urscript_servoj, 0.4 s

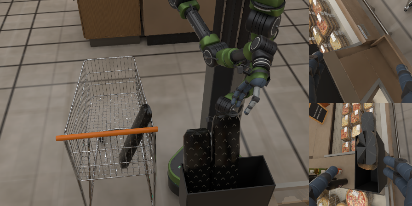R joints -64 62 71 140 70 -1, 540 380 1479, 65 -6 -76, -58 -69 -44, 83, tips 0 -51 145, 12 49 146, -12 49 147. L joints 0 -20 123 0 -106 0, 407 221 1010, 60 0 -80, -80 0 -60, 126, tips 0 75 145, 12 -74 147, -12 -74 147. Torso joints 813. Camera 1425 713 2346, -56 -47 -68, -63 78 -2
servoj([-1.1197, 1.0823, 1.2404, 2.4403, 1.2287, -0.0116]) # right
rq_move(88) # right
set_thumb([0.000, -0.051, 0.145]) # right
set_index([0.012, 0.049, 0.146]) # right
set_middle([-0.012, 0.049, 0.147]) # right
servoj([-0.0028, -0.3514, 2.1544, 0.0021, -1.8571, 0.0009]) # left
rq_move(0) # left
set_thumb([0.000, 0.075, 0.145]) # left
set_index([0.012, -0.074, 0.147]) # left
set_middle([-0.012, -0.074, 0.147]) # left
set_torso([0.813])

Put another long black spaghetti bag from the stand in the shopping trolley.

servoj([-1.1019, 1.0587, 1.2465, 2.4573, 1.2089, -0.0153]) # right
rq_move(110) # right
set_thumb([0.000, -0.046, 0.145]) # right
set_index([0.012, 0.043, 0.146]) # right
set_middle([-0.012, 0.044, 0.147]) # right
servoj([-0.0037, -0.3509, 2.1541, 0.0016, -1.8573, 0.0017]) # left
